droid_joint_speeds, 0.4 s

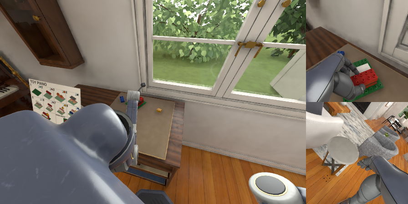R joints -13 69 42 96 -102 -115 46, 365 -417 1054, 2 -1 -100, -65 -76 -1, 96, tips 15 -12 123, 21 106 124, 4 106 125, -13 107 122, -28 104 102. L joints 57 21 -8 95 -9 -71 57, 407 606 850, 47 6 -88, 10 -99 -1, 16, tips 16 -25 124, 15 -67 125, 7 -46 62, -10 -43 55, -22 -42 51. Torso joints 543. Base. Head 48 43. Camera 88 63 1409, 49 55 -68, 75 -67 0

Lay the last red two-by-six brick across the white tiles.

[0.00, 0.00, 0.00, 0.00, 0.00, 0.00, 0.00, 0.00, 0.000, 0.000, 0.000, 0.000, 0.000, 0.000, 0.000, 0.000, 0.000, 0.000, 0.000, 0.000, 0.000, 0.000, 0.000, 0.00, 0.02, 0.00, -0.04, 0.00, 0.02, 0.00, 1.00, -0.003, -0.015, -0.004, 0.003, 0.013, -0.005, 0.000, 0.003, 0.003, 0.000, 0.000, 0.000, 0.000, 0.000, 0.000, 0.000, 0.000, 0.000, 0.000, 0.00, 0.00]
